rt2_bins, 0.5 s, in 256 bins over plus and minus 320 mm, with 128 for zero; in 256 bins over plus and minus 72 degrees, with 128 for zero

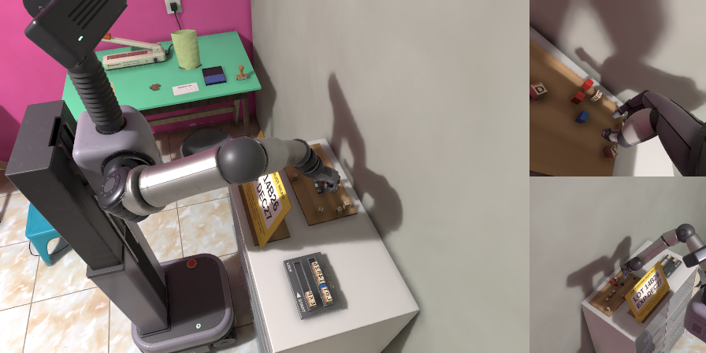R 579 -80 68, 0 0 -100, 97 -22 0, 13, tips 12 21 105, 12 57 106, 5 37 62, -8 34 55. Base. Camera 264 -672 899, 14 63 -76, 97 -23 -2

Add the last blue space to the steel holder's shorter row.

0 126 134 124 128 128 148 212 128 128 128 128 128 128 128 128 128 128 128 128 128 128 128
